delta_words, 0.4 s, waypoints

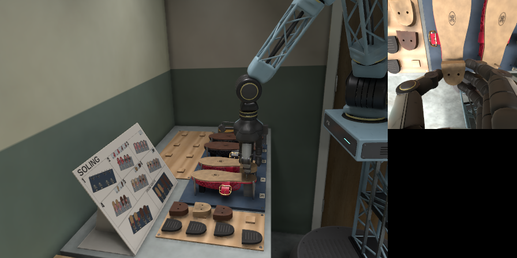R 169 475 936, 2 100 4, 30 -4 95, 44, tips 0 -32 175, 30 35 178, 0 36 178, -30 24 176. Camera 604, -2 33 94, 100 6 0

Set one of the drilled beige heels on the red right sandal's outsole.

R left 4 down 13 away 1 cw 1 close 15t500520494i500483496m500482496r500498500
